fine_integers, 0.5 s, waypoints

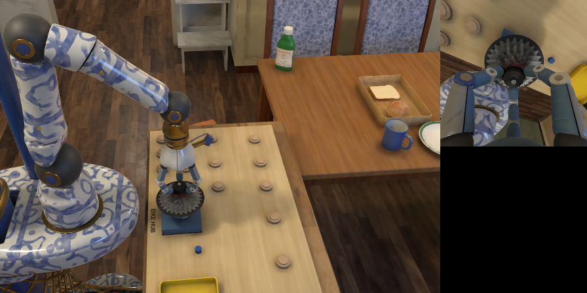R 350 -11 149, 0 0 -100, -6 -100 0, 40, tips 0 -28 146, 24 14 146, -24 14 146. Base. Camera 353 -826 995, 9 75 -66, 99 -11 1
34981,-1116,14890,-31377,885,58,4007,0,-2796,14590,2429,1398,14621,-2439,1400,14645,0,0,0

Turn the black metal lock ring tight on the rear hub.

35019,-1178,14938,-26459,-16937,1,4078,0,-2806,14588,2489,1391,14618,-2406,1435,14637,-6,17,0
